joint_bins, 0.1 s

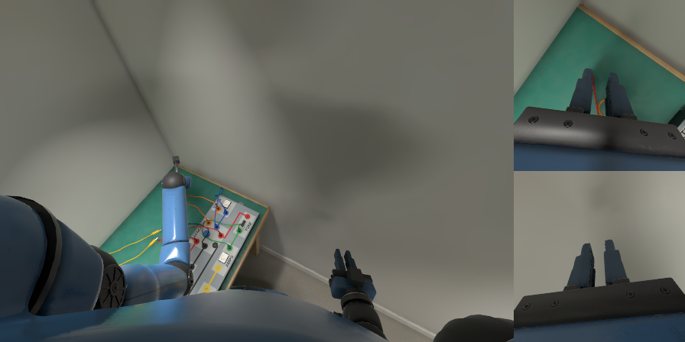R joints 0 -62 144 -1 -21 1, 283 -215 274, 87 0 -49, 0 100 0, 18. L joints 22 4 92 -7 -61 166, 542 428 120, 49 31 -82, 19 -95 -25, 22. Torso joints 824. Base. Camera 101 12 919, 57 9 -82, 16 -99 0

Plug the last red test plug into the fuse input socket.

128 128 128 128 128 128 50 134 127 119 137 140 131 61 128 128 128 128
